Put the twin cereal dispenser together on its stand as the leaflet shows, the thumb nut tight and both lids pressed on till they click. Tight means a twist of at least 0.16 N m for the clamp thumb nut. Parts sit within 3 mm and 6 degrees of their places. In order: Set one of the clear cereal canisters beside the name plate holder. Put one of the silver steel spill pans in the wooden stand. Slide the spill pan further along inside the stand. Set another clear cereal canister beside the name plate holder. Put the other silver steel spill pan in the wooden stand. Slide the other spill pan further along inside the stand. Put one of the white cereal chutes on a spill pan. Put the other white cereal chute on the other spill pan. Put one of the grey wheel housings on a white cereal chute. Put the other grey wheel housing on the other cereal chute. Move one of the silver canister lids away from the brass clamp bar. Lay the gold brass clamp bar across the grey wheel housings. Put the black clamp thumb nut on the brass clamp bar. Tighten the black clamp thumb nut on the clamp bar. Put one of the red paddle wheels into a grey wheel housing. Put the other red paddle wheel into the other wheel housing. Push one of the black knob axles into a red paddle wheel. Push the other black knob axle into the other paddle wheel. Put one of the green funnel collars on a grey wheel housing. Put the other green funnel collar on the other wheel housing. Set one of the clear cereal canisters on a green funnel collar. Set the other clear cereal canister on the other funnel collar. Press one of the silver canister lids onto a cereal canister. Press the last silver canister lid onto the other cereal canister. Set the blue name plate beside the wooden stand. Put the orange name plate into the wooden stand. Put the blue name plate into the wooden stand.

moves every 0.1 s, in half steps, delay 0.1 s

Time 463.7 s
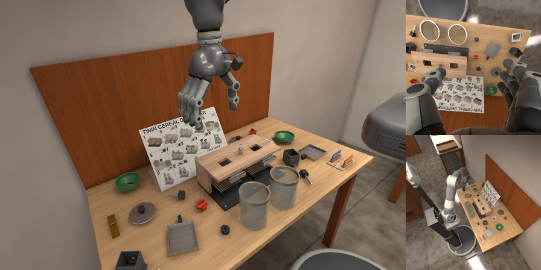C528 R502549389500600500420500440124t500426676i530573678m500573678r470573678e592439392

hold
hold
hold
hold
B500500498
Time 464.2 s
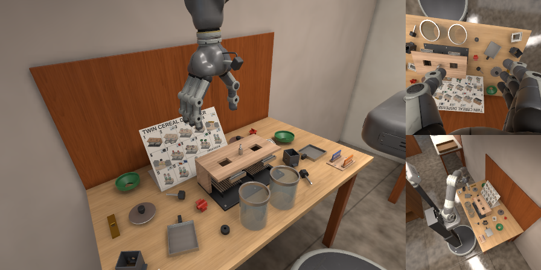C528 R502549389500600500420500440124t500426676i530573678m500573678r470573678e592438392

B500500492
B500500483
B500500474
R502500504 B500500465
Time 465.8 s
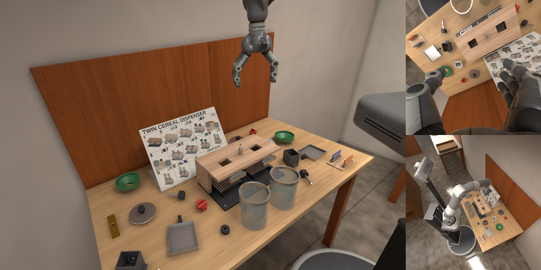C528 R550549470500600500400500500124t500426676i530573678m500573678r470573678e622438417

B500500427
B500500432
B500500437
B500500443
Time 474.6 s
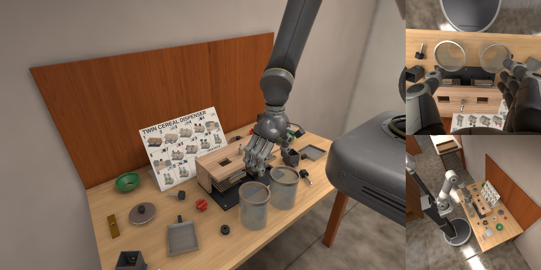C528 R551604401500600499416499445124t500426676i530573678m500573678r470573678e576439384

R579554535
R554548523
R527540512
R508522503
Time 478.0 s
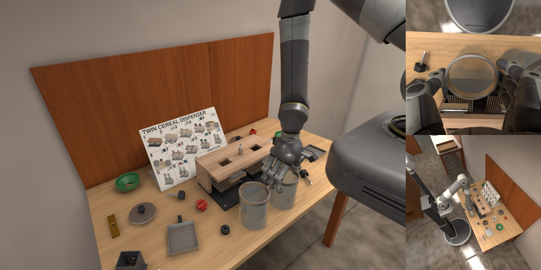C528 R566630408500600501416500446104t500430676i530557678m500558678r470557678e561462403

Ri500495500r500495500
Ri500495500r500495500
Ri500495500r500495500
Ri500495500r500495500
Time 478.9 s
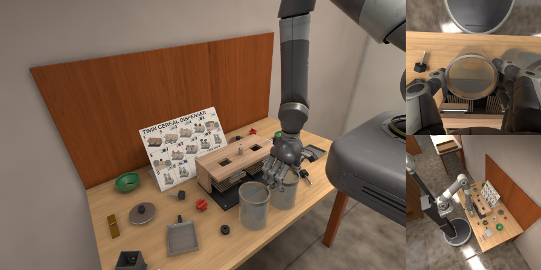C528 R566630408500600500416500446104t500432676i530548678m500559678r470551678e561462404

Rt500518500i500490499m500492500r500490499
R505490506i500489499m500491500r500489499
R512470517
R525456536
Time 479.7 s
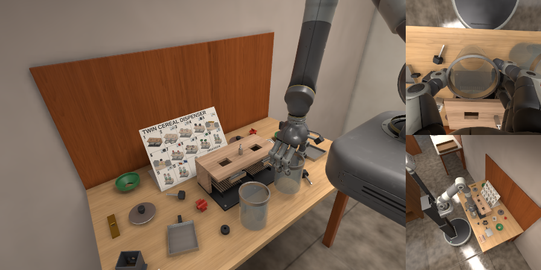C528 R576619421500600501416500446099t500437675i530549678m500559678r470551678e583454405

R559458577e600486495
R568458588e600492493
R572460594e592502494
R575464598e580508497
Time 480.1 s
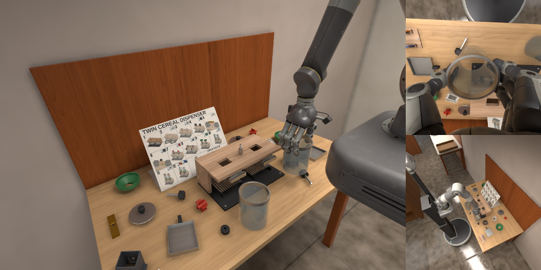C528 R590610439500600500416500446099t500437675i530549678m500559678r470551678e605450404

R575470598
R575478600
R577484600
R577492600
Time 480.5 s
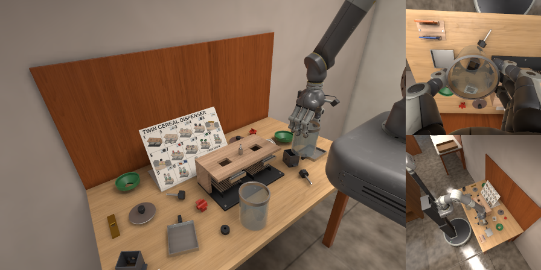C528 R607604461499600500416499446099t500437675i530549678m500559678r470551678e621454405

R577500600
R577512600
R575520600
R575528598
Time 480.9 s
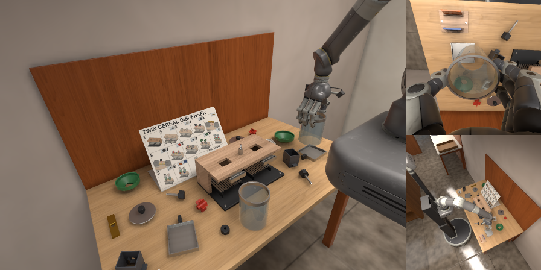C528 R622605481499600500416499446099t500437675i530549678m500559678r470551678e631466412

R570534594
R568538588
R561538583
R548538570
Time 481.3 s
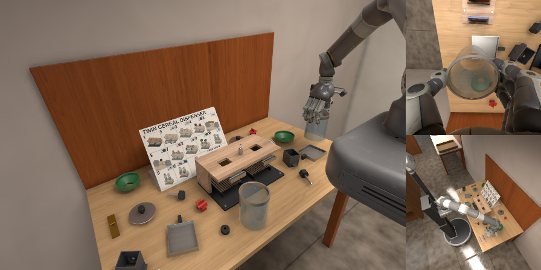C528 R640613504499600499416499446099t500437675i530549678m500559678r470551678e636487421

R539538559
R536538549
R523542532
R509546515
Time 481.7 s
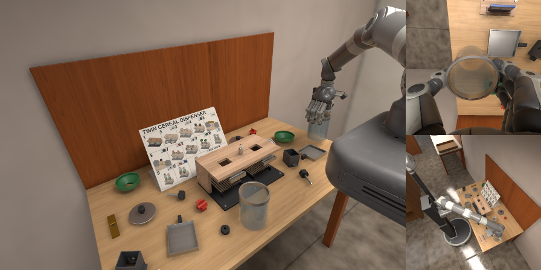C528 R648621515499600499416499446099t500437675i530548678m500558678r470551678e635509427

R500530504
hold
hold
R500498500
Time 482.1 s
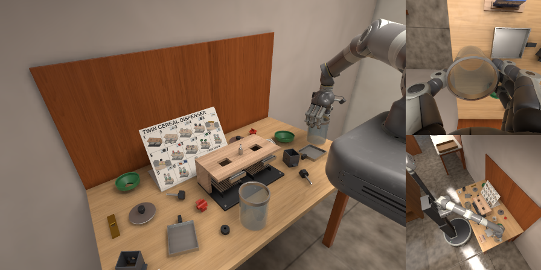C528 R649627517500600500416500446098t500437675i530547678m500558678r470551678e634517428

hold
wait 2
R500498500
hold
R500500500
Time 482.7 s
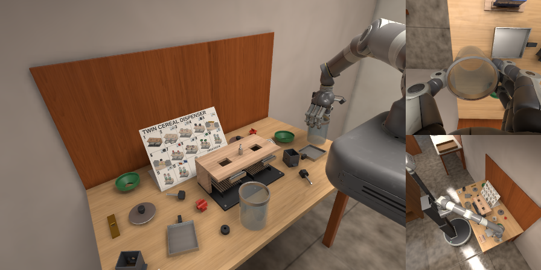C528 R649627517500600500416500446098t500437675i530547678m500558678r470551678e634517428

R500506500
R500510500
R500510500
R500506500
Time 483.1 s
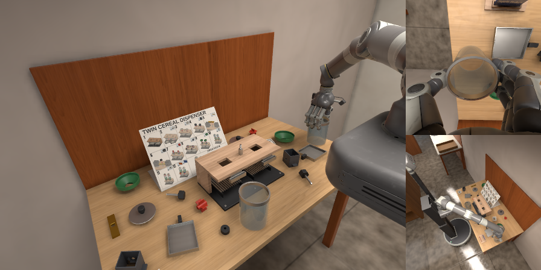C528 R649629517500600500416500446098t500437675i530547678m500558678r470551678e634518428

hold
hold
R500504500t500508501i500496500m500496500r500494500
Rt500501500i500499500m500499500r500499500
Rt500499500i500501500m500501500r500501500
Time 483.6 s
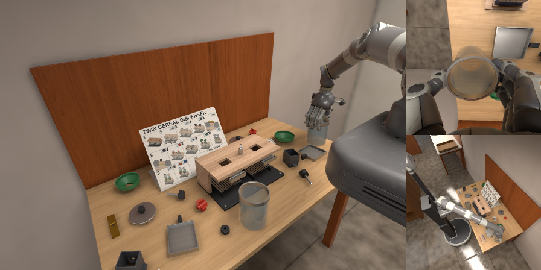C528 R649630517500600500416500446099t500436675i530547678m500558678r470551678e634519428

R498502500t500498500i500503500m500503500r500503500
R498500500t500497500i500504500m500504500r500504500
R498494498t500494500i500511500m500507500r500511500
R500470500t500486500i500523500m500514500r500519500
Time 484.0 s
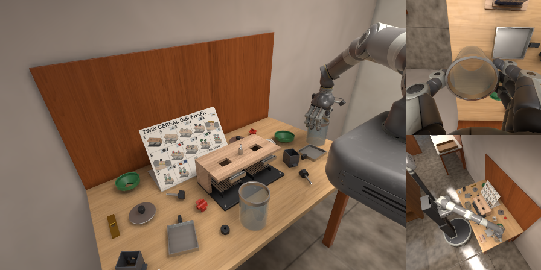C528 R649630517500600500416500446106t500433675i530550678m500562678r470554678e634519428

R502446502t500486500m500511500
R502438500t500495500m500505500
R500446498t500502500
R502468500
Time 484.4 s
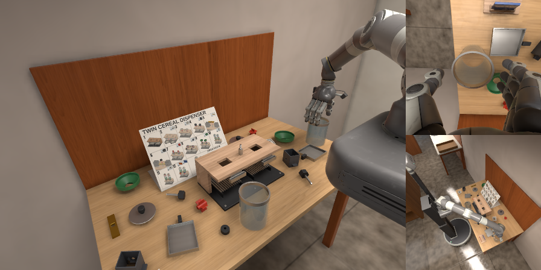C528 R649620517500600501416500446129t500421676i530571678m500573678r470571678e635511428

hold
hold
hold
hold
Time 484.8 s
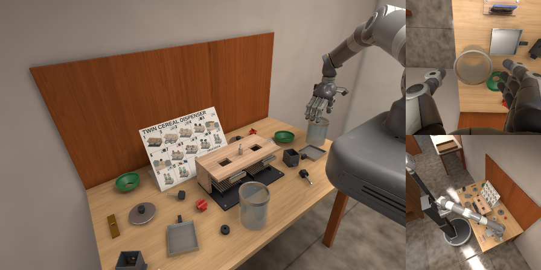C528 R650617517500600501416500446124t500425676i530572678m500572678r470572678e635508427

hold
R498500500
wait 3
Rt500499500i500503500m500501500r500503500
Rt500494501i500511498m500506500r500516498
Rt500489502i500532492m500512501r500535490
Rt500485500i500543484m500515500r500538486
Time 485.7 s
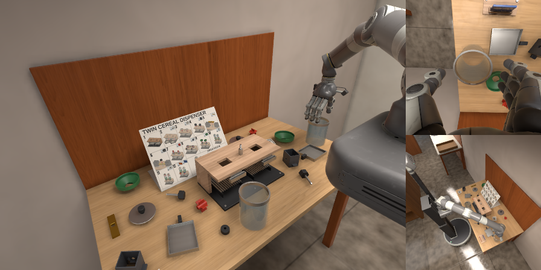C528 R649617517500600500416500446127t500424676i530576678m500574678r470577678e635508427

R498498500t500491500i500534484m500512499r500534482
Rt500494500i500518489r500520487
Rt500496499i500510493m500502500r500511492
R502500498i500506495
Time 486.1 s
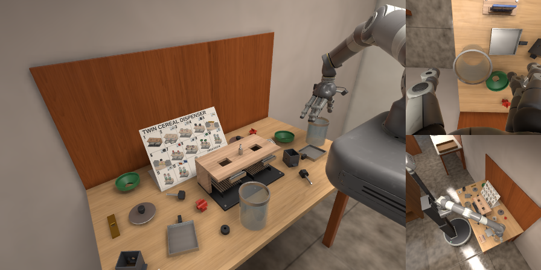C528 R649616517500600500416500446153t500410677i530618662m500590678r470620660e635508427

Ri500504497
R500490498500508500500t500508500m500491500
R494472499500520500500t500512500m500488500
R487462489500534500500t500512500m500489500
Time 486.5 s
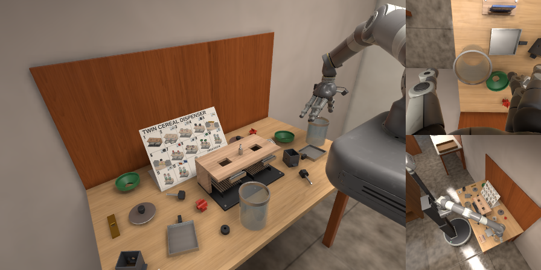C528 R649616517500600500415500447153t500408676i530625657m500590678r470625657e635507427

R476466474500548500500t500509499m500489499
R466484459498556500500t500507500m500489500
R455510446498560500500t500506500m500489500
R446532434498560500500t500506500m500488500
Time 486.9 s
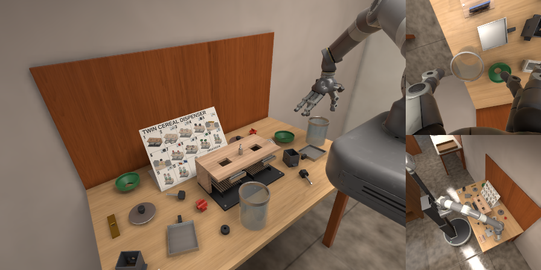C528 R644609512500600501402500480126t500423676i530625657m500572678r470625657e633494425

R442548429500560500500t500507500m500488500
R439556425500560500500t500508500m500488500
R437558423498560502500t500508500m500488500
R437558425498560502500t500509500m500488500
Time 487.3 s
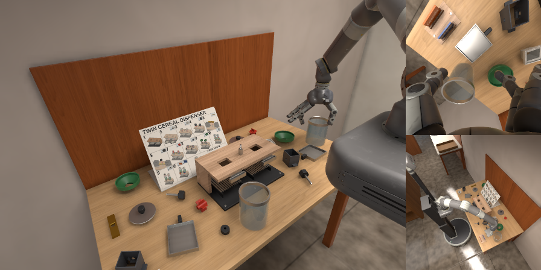C528 R632619496500600501404500527104t500430676i530625657m500558678r470625657e627484423

R439560427500560500500t500509500m500488500
R446564434500560500500t500509500m500488500
R453568444498558500500t500510500m500488500
R469564463498544500500t500510500m500488500
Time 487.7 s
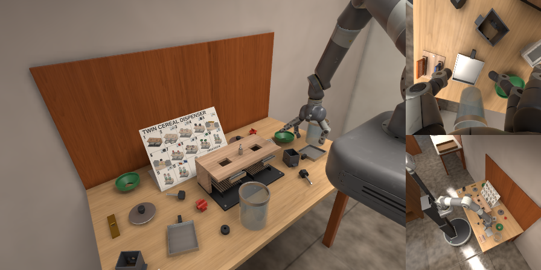C528 R620631482500600501423499563083t500439676i530625657m500545678r470625657e617482425

R486556483500524500500t500509500m500488500
R498538496t500511500m500489500
R500516500500502500500t500511500m500495500
R498502500t500512500m500496500
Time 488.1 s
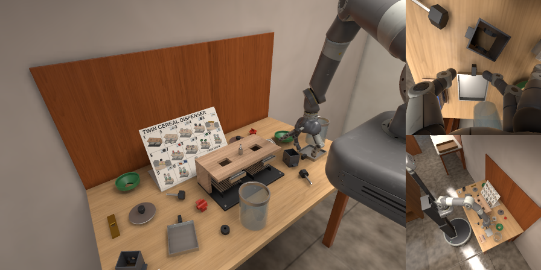C528 R615645476500600500443500582055t500451676i530625657m500529678r470625657e612489428

Rt500512499
Rt500513499
Rt500505500m500498500
Rt500503499i500499501m500493498r500499501
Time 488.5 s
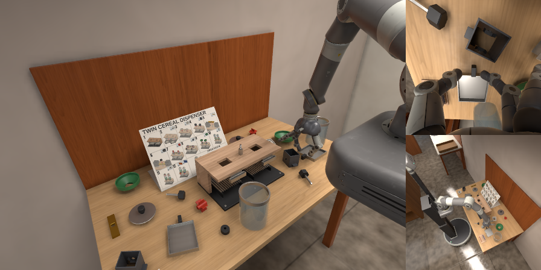C528 R614646476500600500444500583038t500464676i530625657m500525678r470625657e612490428

Rt500503500i500499500m500500499r500500499
Rt500505500m500502500
R502500500i500501499
Rt500501500i500503497m500498500r500503497
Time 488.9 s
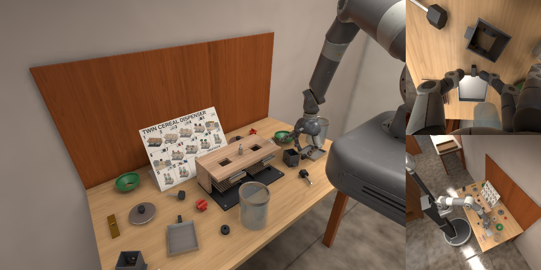C528 R614645476500600500444500583032t500469676i530621660m500523677r470622660e612490428

R502500500t500505498i500502498m500490497r500502498
Rt500503499i500503497m500497499r500504496
Rt500501500i500503497m500504501r500503497
R500502500i500503497r500503497
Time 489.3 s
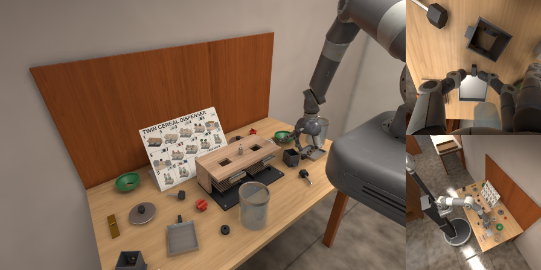C528 R615646476500600500444500583022t500473675i530619662m500519676r470619662e612490428

R500518504r500506495
R501536508i500503497
R501540506i500507494r500505496
R500534502r500503497
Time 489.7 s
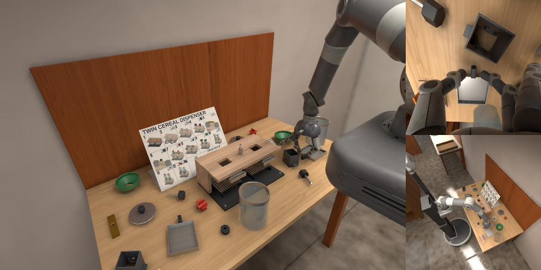C528 R615650476500600500444500583029t500472675i530618663m500525678r470622660e612494430

R500520500i500508493
R500506500i500503497
hold
hold
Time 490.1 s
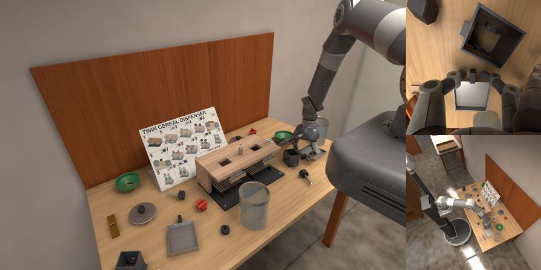C528 R615654477500600500444500583030t500472675i530625657m500525678r470624657e613498431

Rt500504500m500496500
hold
Rm500495500
Rt500504500m500495500
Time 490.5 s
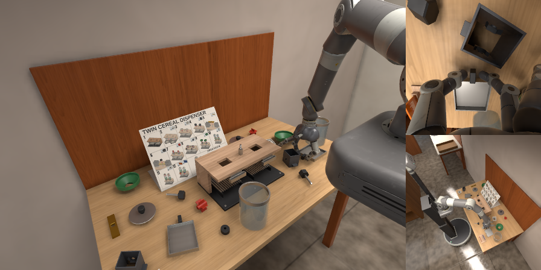C528 R615654477500600500444500583024t500475675i530625657m500522678r470625657e613498431

Rt500504500m500495500
Rm500495500
Rt500504500m500495500
Rt500504500m500495500
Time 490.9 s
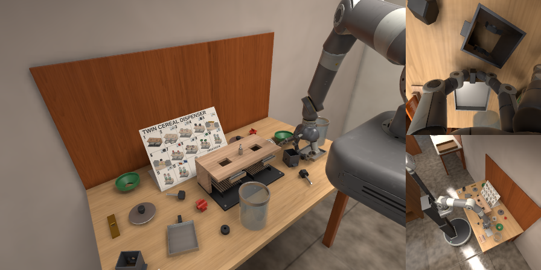C528 R615654477500600500444500583014t500479675i530625657m500516678r470625657e613498431

Rm500499500
Rt500504499i500499501m500492497r500499501
Rt500514494i500494505m500477489r500494505
Rt500523489i500493506m500463479r500493506
R500486500t500526487i500492506m500461476r500492506
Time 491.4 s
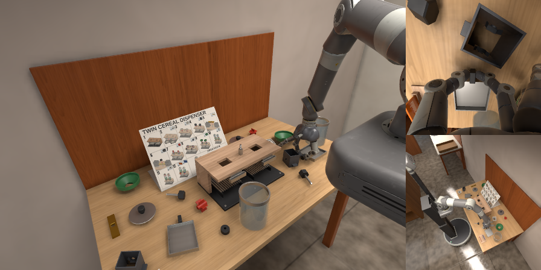C528 R615654477500600500444500583008t500482675i530622659m500513678r470622660e613498431

R500462500t500526487i500492506m500461476r500492506
R500436502i500492506r500492506
R500414500i500492505r500492505
R500414500i500492505r500492505
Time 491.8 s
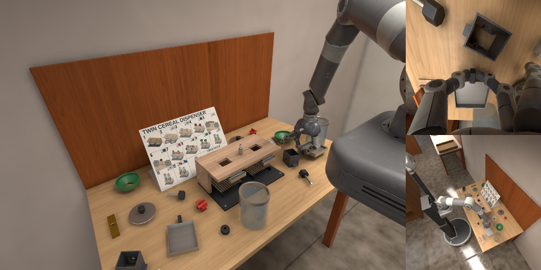C528 R615647477500600500444500583007t500482675i530613666m500513677r470613666e613491429

R500434500i500492505r500492505
R500462498i500492505r500492505
R500484500i500492505r500492505
Ri500493504r500493503
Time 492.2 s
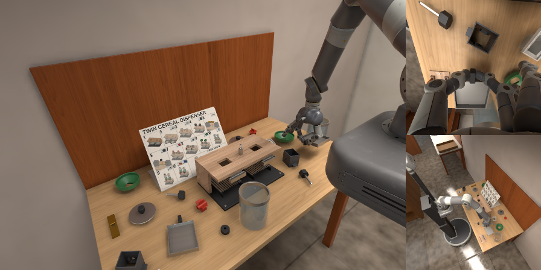C528 R615632477500600500444500583007t500482675i530602673m500513677r470602673e612479424

hold
hold
Rr500498501 B496500501
B484500501
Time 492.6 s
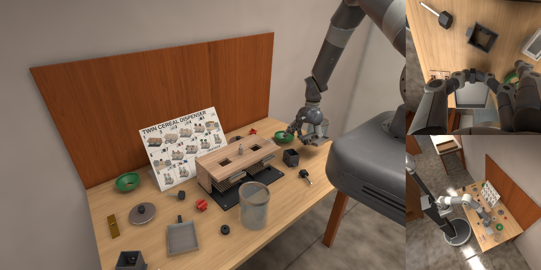C528 R615632477500600500444500583007t500483675i530597676m500513677r470596675e612479424

B468500500
B457500499
B453500499
B457500500
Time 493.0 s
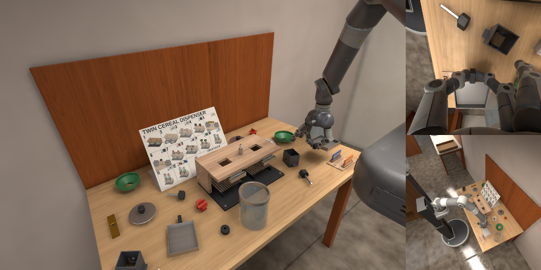C528 R623632464500600500444500583007t500482675i530597676m500513677r470595676e619479414

R498500502 B467500500
B483500500
hold
hold
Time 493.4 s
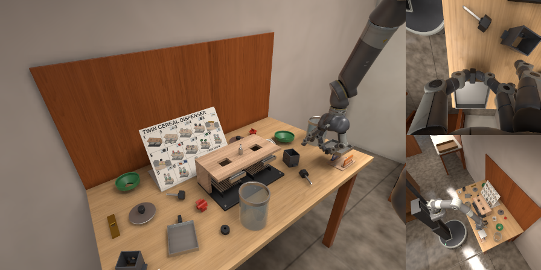C528 R630631454500600500444500583007t500482675i530597676m500513677r470595676e627479402

hold
hold
hold
hold
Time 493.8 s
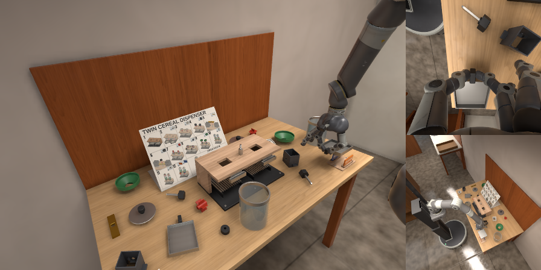C528 R630632454500600500444500583007t500483675i530597676m500513677r470595676e627479402

hold
hold
R492498475500486500500
R479498446500472500500
